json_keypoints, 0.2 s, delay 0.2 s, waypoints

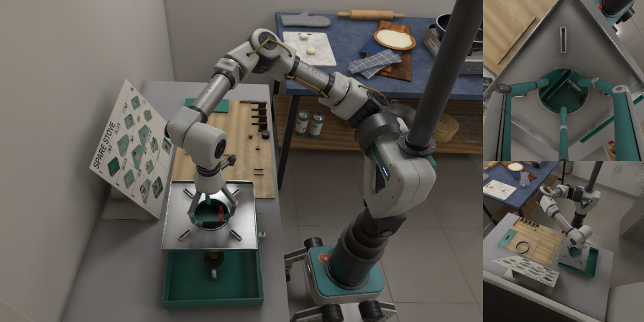R 573 24 139, 0 1 -100, -19 98 1, 72, tips 0 -42 199, 36 22 199, -37 22 199. Base. Camera 563 550 963, -9 -66 -75, -100 9 4
{"arm": {"points": [572.9, 23.4, 258.9, 581.3, -21.0, 138.6, 563.9, 69.2, 139.2], "thumb": [0.0, -42.3, 199.3], "index": [35.6, 21.6, 199.0], "middle": [-37.1, 21.8, 199.3]}, "base": [0.0, 0.0, 0.000]}

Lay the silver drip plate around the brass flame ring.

{"arm": {"points": [571.9, 113.1, 241.2, 585.8, 24.8, 120.9, 556.3, 201.9, 121.5], "thumb": [0.0, -72.0, 198.4], "index": [80.6, 46.6, 193.0], "middle": [-80.1, 47.9, 193.3]}}
